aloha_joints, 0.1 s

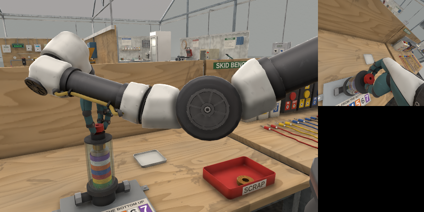R joints 56 -13 48 -46 -103 84, 617 -211 215, 0 0 -100, 10 -100 0, 26, tips 14 25 124, 24 67 125, 6 66 125, -10 43 57, -22 41 51. Torso joints 413. Base. Camera 227 232 413, 41 -88 -24, -91 -42 -1
[0.979, -0.225, 0.842, -0.796, -1.803, 1.465, 0.27, 0.014, 0.025, 0.124, 0.024, 0.067, 0.125, 0.006, 0.066, 0.125, -0.010, 0.043, 0.057, -0.022, 0.041, 0.051, 0.413, 0.000, 0.000, 0.000]

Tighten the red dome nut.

[1.042, -0.221, 0.721, -0.773, -1.842, 1.612, 0.30, 0.015, 0.023, 0.124, 0.024, 0.070, 0.125, 0.006, 0.068, 0.125, -0.010, 0.042, 0.058, -0.022, 0.041, 0.053, 0.413, 0.000, 0.000, 0.000]
